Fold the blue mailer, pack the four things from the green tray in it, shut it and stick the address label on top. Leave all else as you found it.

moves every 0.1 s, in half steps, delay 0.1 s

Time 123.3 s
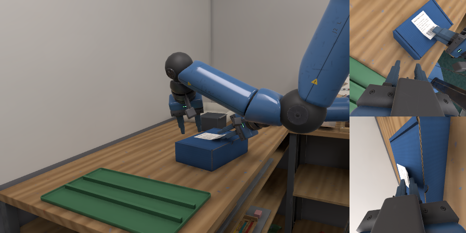C512 R541576509435550558537587467012e658539470 L511561473514587547599489490040e568534405

R513474489489500487500
R505468496479502475500
R497472503476500474500
R489482506482498479500
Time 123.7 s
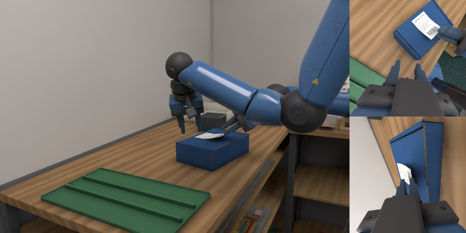C512 R543571508442563552547578458012e657538470 L512561473514587547599489490040e568534405

R491492505490500489500
hold
R503498501
hold
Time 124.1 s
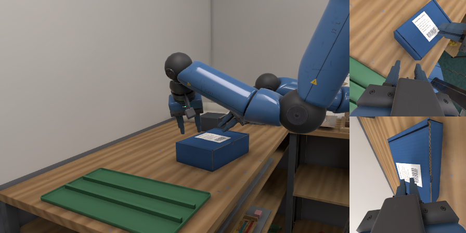C512 R541570508447571547553571453012e652538471 L511561473514587547599489490040e568534405

hold
hold
R491504510
R477506520
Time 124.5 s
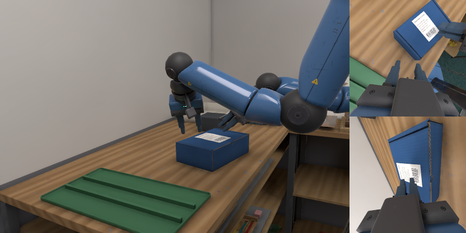C512 R541569509447570547553571453012e652538471 L512561473514587547599489490040e568534405

R460506533
R449508543499500498500
R443510551
R445512548
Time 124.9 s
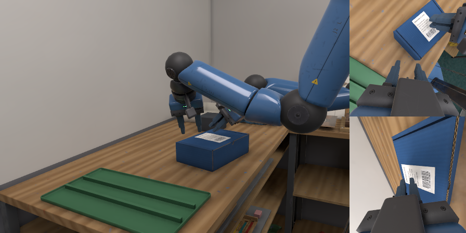C512 R532571517448571547553570453012e643536474 L512561473514587547599489490040e568534405

R461522534
R477530520
R492528507
R500518500
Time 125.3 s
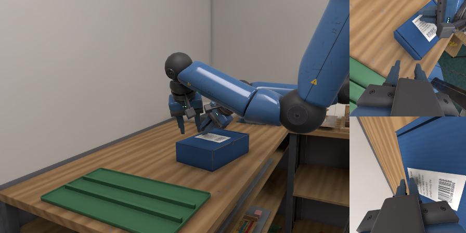C512 R524577524448571547553570453012e633532477 L511561473514587547599489490040e568534405

R501512497
R502510499
R502498499499502498500
R506488494
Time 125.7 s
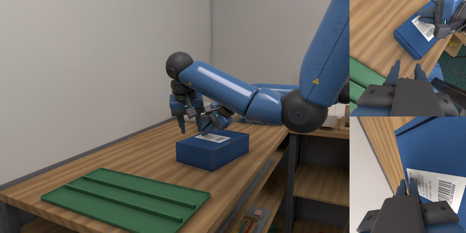C512 R524577524448571548553571453012e633532478 L512561473514587547599489490040e568534405

R523480480
R539480466
R536498469
R521518482
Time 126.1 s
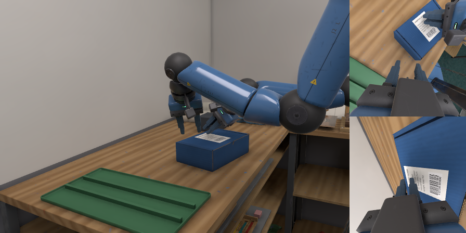C512 R529574519448571548553571453012e637534476 L511561473514587547599489490040e568534405

R508524493
R500520500
R498512501
R500506500
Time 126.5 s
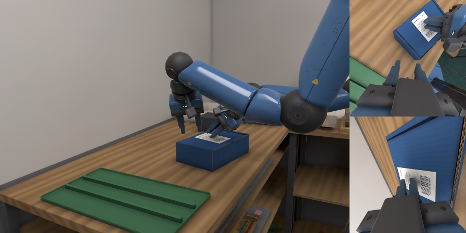C512 R531578518448571548553571453012e640535474 L512561473514587547599489490040e568534405

R500496500
R505484496
R521476480
R537480466
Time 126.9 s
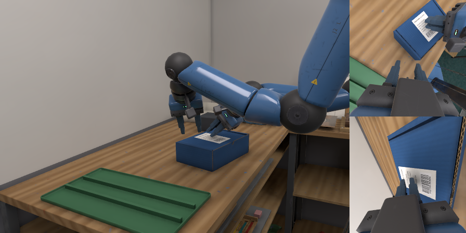C512 R533575516448571548553570453012e643536474 L511561473514587547599489490040e568534405

R535500471
R521520482
R508524493
R502518499
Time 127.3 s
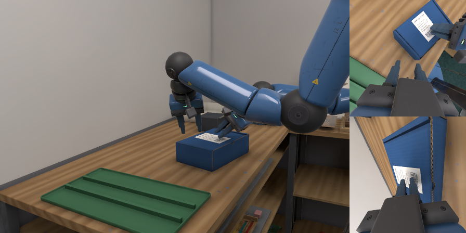C512 R539577511448571548553571453012e648537472 L512561473514587547599489490040e568534405

R498510501
R500506500
hold
hold
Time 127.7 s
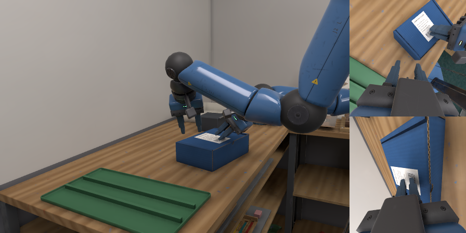C512 R539578511448570548552571453012e648537472 L512561473514587547599489490040e568534405

hold
R500486500
R504464501500500500511
R530440507
R561428513500500500527
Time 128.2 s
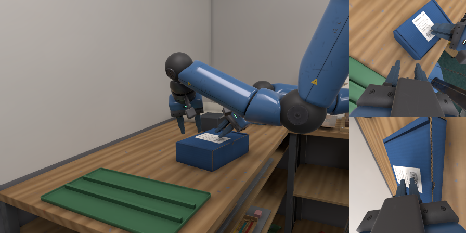C512 R539574511448571548553571453012e649537472 L511561473514587547599489490040e568534405

R589430518
R607440523500500500540
R610446524500500500527
R603452522500500500518
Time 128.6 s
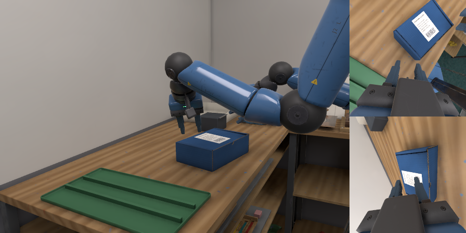C512 R560558515447571547553571453049e668539469 L512561473514587547599489490040e568534405

R578464518
R549476513 L500500500
R523488507
hold
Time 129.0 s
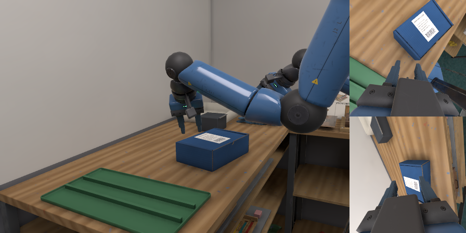C512 R574551518447571547553571453060e676538466 L512561473514587547599489490040e568534405

hold
hold
hold
hold
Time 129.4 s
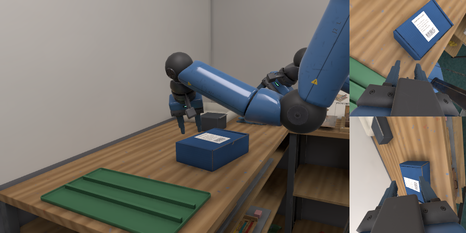C512 R575551519447571547553571453060e676538466 L512561473514587547599489490040e568534405

hold
hold
hold
hold
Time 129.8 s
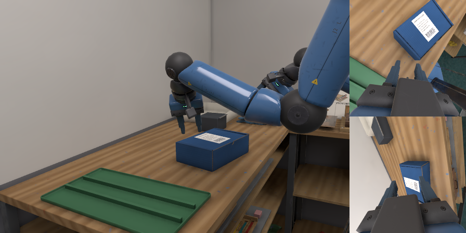C512 R575551519448571548553571453060e676538466 L512561473514587547599489490040e568534405

hold
hold
hold
hold
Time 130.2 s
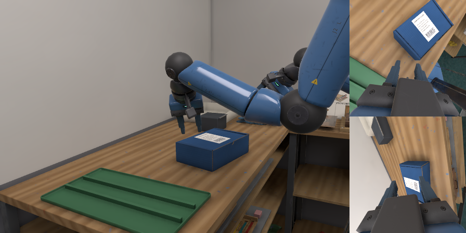C512 R575551519448571548553571453060e676538466 L512561473514587547599489490040e568534405

done
